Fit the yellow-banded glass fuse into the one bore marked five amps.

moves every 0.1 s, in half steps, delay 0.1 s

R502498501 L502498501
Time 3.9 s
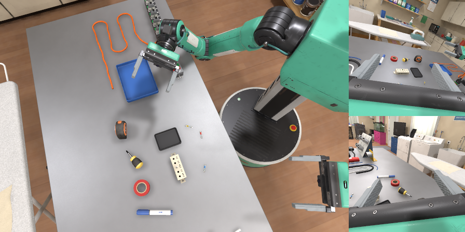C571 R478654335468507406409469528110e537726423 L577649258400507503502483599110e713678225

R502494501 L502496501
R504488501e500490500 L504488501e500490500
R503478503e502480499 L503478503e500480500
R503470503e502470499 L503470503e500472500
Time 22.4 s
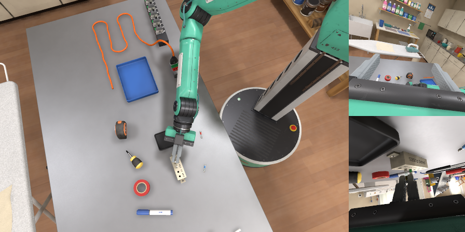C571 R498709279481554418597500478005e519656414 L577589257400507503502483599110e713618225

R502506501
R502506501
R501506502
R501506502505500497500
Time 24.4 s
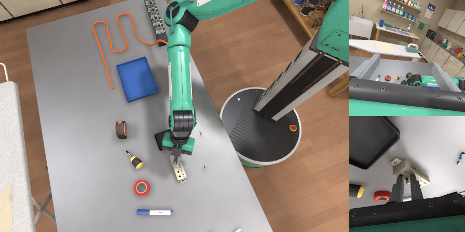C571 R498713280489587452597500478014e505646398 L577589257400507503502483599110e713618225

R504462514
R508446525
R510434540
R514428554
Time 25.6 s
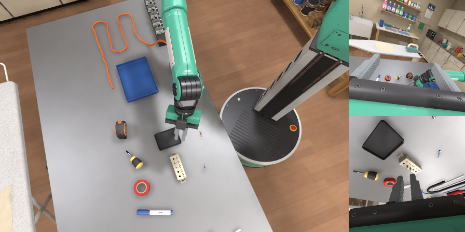C571 R502689298489587452597500478014e499627416 L577589257400507503502483599110e713618225

hold
hold
hold
hold
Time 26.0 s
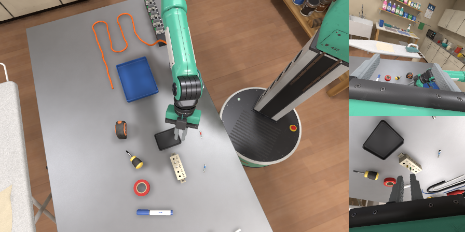C571 R502689298489587452597500478014e499627416 L577589258400507503502483599110e713618225

hold
hold
hold
hold
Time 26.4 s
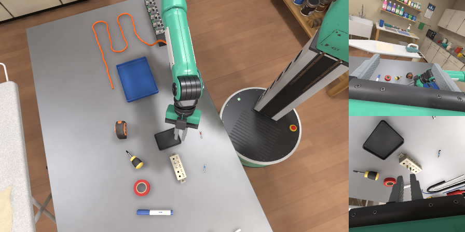C571 R502689298489587452597500478014e499627416 L577589258400507503502483599110e713618225

done
